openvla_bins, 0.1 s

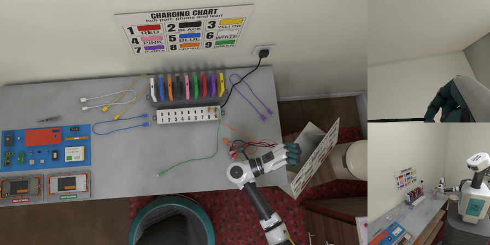R 400 111 953, 98 11 17, 20 -74 -65, 0, tips 17 38 106, 20 47 107, 7 45 62, -10 43 56, -22 42 51. Base. Camera 2091, -1 -17 -99

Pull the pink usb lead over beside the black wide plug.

128 128 128 128 128 128 1 128 128 128 128 128 128 128 128 128 128 128 128 128 128 128 128 128 128
